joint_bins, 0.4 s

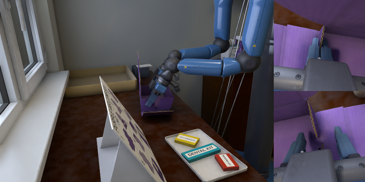R joints -20 -9 101 -16 -57 26, 494 -121 52, 61 -3 -79, -4 -100 0, 62. L joints -18 -2 94 -10 -61 19, 529 106 46, 54 -2 -84, -3 -100 0, 6. Torso joints 718. Base. Camera 596 1161 503, -1 -94 -34, -100 3 -5

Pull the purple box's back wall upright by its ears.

125 125 127 123 135 134 59 128 128 128 128 128 128 1 128 128 128 128
